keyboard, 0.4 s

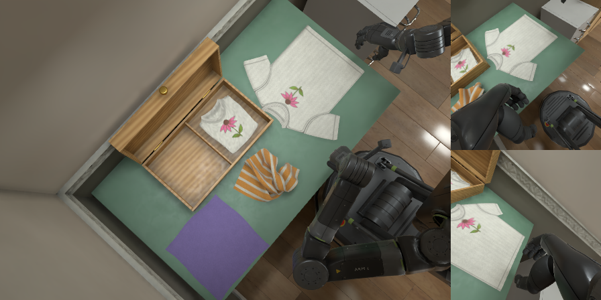R 452 1155 497, 0 100 0, -75 0 66, 46, tips 15 16 124, 21 77 125, 4 77 125, -12 78 122, -27 80 109. L 396 1183 133, 50 82 -26, 45 -51 -74, 45, tips 15 -17 124, 21 -77 125, 4 -77 125, -12 -78 122, -28 -80 109. Base. Camera 2115, 0 99 15, 100 0 0

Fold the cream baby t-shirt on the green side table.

R> d3 f13 w8 L> a42 r5 w59 i5 q5 j10
